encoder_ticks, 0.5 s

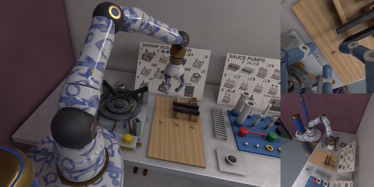R joints -4 51 -53 85 43 65 91, 525 -251 165, 0 0 -100, -85 -53 0, 46, tips 0 -31 147, 26 16 147, -27 16 147. Torso joints 572. Base. Camera -219 -205 701, 77 11 -62, 18 -98 6
2000,2631,1442,3019,2541,2793,3081,46,0,-31,147,26,16,147,-27,16,147,572,0,0,2048

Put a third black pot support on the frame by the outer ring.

2184,2781,1434,2805,2616,2862,3359,45,0,-31,147,26,15,147,-28,16,146,572,0,0,2048
